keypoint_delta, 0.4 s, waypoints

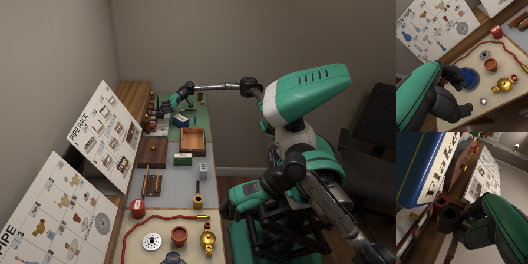R -178 760 1219, -93 33 -12, 13 0 -99, 3, tips 16 35 124, 16 61 125, 7 45 62, -10 43 56, -22 41 51. L 140 605 451, 0 100 0, 100 0 5, 31, tips 15 -24 124, 23 -70 125, 6 -70 125, -10 -41 66, -21 -39 59. Base. Camera 867, 3 59 81, 100 -5 0

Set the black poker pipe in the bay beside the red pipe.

R494518500501499495500499504t501513496i502488496m500500500r500500500l500500500 L500500500t500500500i500500500r500500500l500500500 B500500500
